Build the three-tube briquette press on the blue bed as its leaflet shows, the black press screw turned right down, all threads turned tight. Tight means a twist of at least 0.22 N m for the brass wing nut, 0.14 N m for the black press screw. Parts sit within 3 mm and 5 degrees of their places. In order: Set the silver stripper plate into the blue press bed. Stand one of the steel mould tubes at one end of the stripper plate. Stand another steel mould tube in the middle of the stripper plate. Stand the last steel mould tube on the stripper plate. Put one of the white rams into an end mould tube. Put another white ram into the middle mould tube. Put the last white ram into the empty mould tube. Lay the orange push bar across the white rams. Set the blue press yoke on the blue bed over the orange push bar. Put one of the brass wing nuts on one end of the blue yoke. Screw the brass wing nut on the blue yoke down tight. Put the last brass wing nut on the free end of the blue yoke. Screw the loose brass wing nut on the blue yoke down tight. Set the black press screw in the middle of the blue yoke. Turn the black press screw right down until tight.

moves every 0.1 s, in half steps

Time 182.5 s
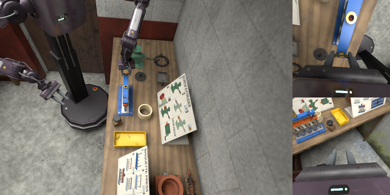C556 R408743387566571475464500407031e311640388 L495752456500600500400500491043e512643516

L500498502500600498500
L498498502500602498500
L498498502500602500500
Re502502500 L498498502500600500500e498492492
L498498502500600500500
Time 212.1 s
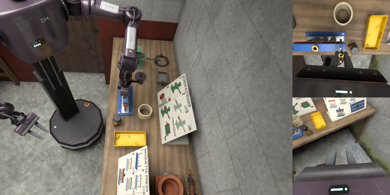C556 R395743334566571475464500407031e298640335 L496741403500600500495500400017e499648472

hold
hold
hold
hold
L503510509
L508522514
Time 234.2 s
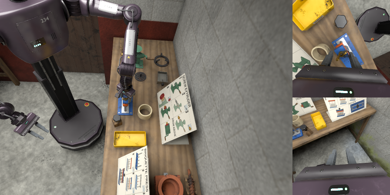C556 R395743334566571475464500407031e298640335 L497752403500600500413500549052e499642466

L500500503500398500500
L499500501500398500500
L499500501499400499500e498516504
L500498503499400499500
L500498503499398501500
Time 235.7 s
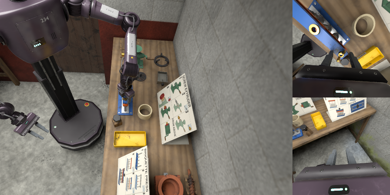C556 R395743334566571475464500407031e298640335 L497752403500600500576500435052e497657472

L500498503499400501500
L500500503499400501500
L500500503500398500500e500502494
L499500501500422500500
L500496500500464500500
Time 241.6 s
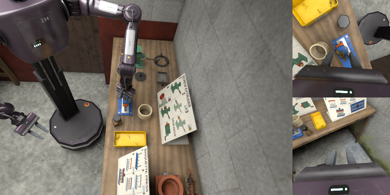C556 R395743334566571475464500407031e298640335 L497752403500600500412500548052e499642466

L499498501499398501500
L500500503499398501500
L500500503500398500500
L499498501500400500500e499512501
L500498503500400500500
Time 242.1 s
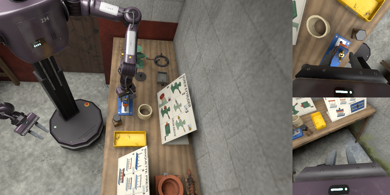C556 R395743334566571475464500407031e298640335 L497752403500600500416500445052e499648469

L499498501500398500500
L497500503500398500500
L500500503500398500500
L500500503500398500500
L500498503500398500500
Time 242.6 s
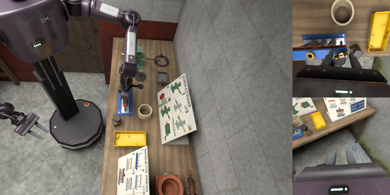C556 R395743334566571475464500407031e298640335 L497752403500600500500500400052e498653471

L498498504500398500500e497512503
L499500501500398500500
L499500501500400500500
L499500501499400501500
L500498503500398500500
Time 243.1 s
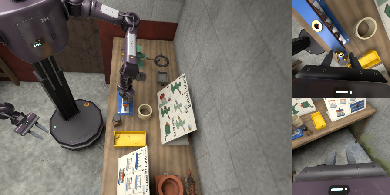C556 R395743334566571475464500407031e298640335 L497752403500600500583500444052e497658473

L500498503500398500460e497510500
L499498501500398500460
L500498503500406500460e499506499
L500500503500442500500
L499500501500480500466
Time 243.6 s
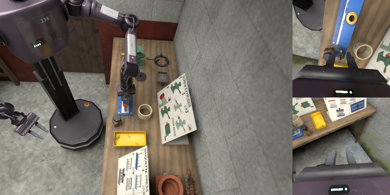C556 R395743334566571475464500407031e298640335 L497752403500600500597500525028e496660473

hold
L500498503500500500483
hold
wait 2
L500498503499544499500
L500498503499588499500
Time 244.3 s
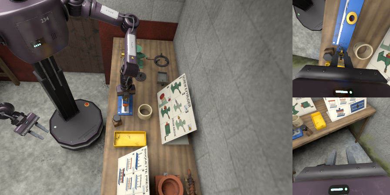C556 R395743334566571475464500407031e298640335 L497752403500600500599500512017e496659473

L500498503500602500500e505482490
L500498503500602500500
L500498503500602500500
L500498503500602500500
L500498503500602500500e505480487
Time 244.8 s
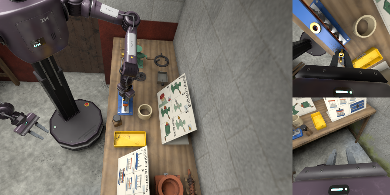C556 R395743334566571475464500407031e298640335 L497752403500600500565500424017e497655472

L500498503500602500500
L500498503499602499500
L500498503499602499500
L500498503499602499500
L500498503499602499500e503478486
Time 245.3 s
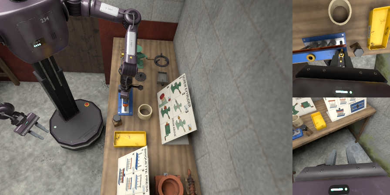C556 R395743334566571475464500407031e298640335 L497752403500600500473500404017e498651470

L500498503499602499500
L500498503499602499500
L500498503500602500500
L500498503501602499500
L500498503500602497500e501476483
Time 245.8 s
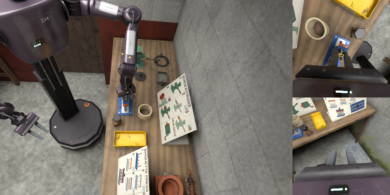C556 R395743334566571475464500407031e298640335 L497752403500600500408500461017e499645467

L500498503500602500500
L500498503500602500500
L500498503500602500500
L500498503500602500500
L500498503499602499500e499492493
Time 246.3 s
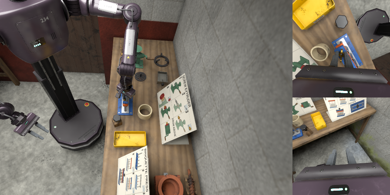C556 R395743334566571475464500407031e298640335 L497752403500600500422500563017e499639464

L500498503499602499500
L500498503500594500500
L500498503500558500500
hold
hold
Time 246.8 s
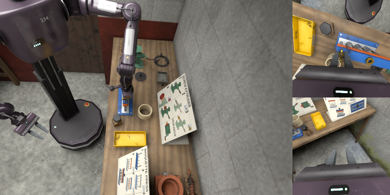C556 R395743334566571475464500407031e298640334 L497752403500600500476500597017e499637462

hold
L500498503500500500535
hold
hold
hold
hold
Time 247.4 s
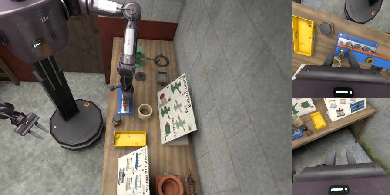C556 R395743334566571475464500407031e298640334 L497752403500600500476500597051e499637462

hold
hold
hold
L500498503500476500500
L500498503500436500500
L500498503500408500500
